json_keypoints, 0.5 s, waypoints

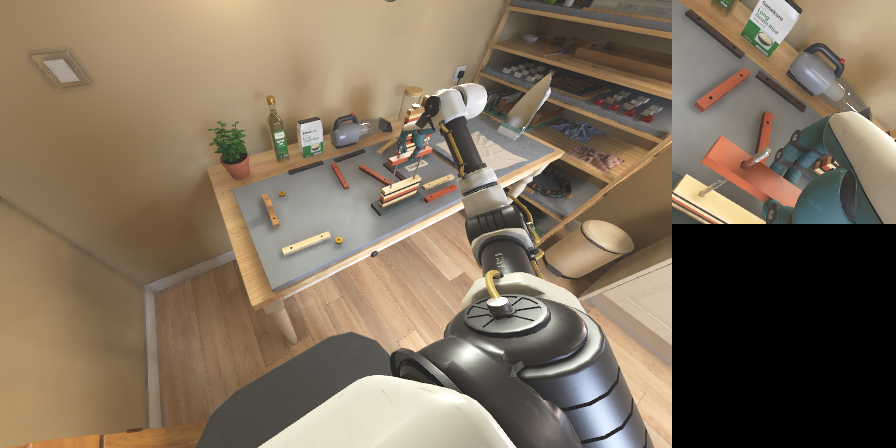R 522 -556 248, -1 -1 -100, 100 2 -1, 17, tips 15 31 124, 24 63 125, 7 63 125, -10 43 56, -22 42 51. Base. Head -29 49. Camera 80 -43 666, 55 -31 -78, -48 -88 2
{"arm": {"points": [522.5, -555.2, 367.7, 503.4, -556.3, 247.8, 540.0, -555.6, 247.6], "thumb": [15.2, 31.1, 123.6], "index": [23.8, 62.7, 124.9], "middle": [6.7, 62.8, 124.9], "ring": [-9.8, 43.1, 55.8], "little": [-22.0, 42.0, 50.6]}, "base": [0.0, 0.0, 0.000], "head": [-0.498, 0.850]}

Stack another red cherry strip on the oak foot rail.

{"arm": {"points": [519.6, -556.4, 288.8, 509.0, -556.8, 168.7, 531.1, -556.6, 168.8], "thumb": [17.6, 50.1, 116.9], "index": [21.8, 52.4, 122.3], "middle": [6.0, 53.1, 121.0], "ring": [-9.9, 42.4, 56.1], "little": [-21.6, 42.1, 50.5]}}
